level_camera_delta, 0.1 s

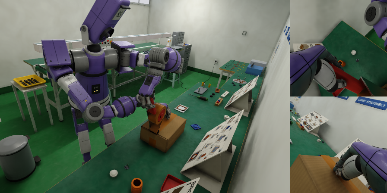R 191 606 904, 51 86 2, 86 -51 4, 0, tips 13 49 122, 21 53 126, 4 52 125, -12 51 122. L 52 379 653, 28 95 10, 63 -27 73, 17, tips 16 -25 124, 23 -57 125, 4 -57 125, -12 -48 119. Base. Camera 1522, 4 46 89, 100 -8 0

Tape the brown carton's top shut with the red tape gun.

R500504498500501501500t503506498i499491497m501496498r500500500 L495500500510499489484t502467487i498514494m501513494r500501500 B500500500
